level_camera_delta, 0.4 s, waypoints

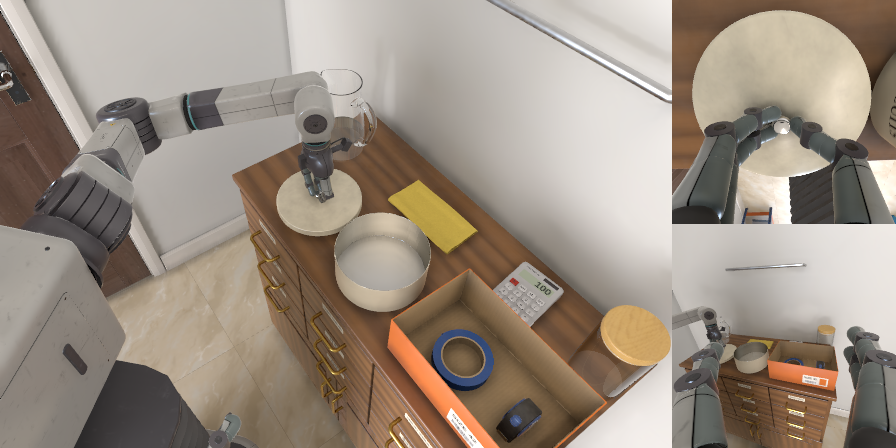R -62 521 102, 63 7 77, 77 -1 -64, 126, tips 0 -75 146, 12 74 147, -12 74 147. L -56 863 770, 0 100 0, 47 0 -88, 9, tips 0 14 144, 12 -11 146, -12 -13 146. Camera 924, -2 79 62, 100 2 0

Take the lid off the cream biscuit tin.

R499500500500500500500 L499522500500500500491t500474485i500519491m500521491
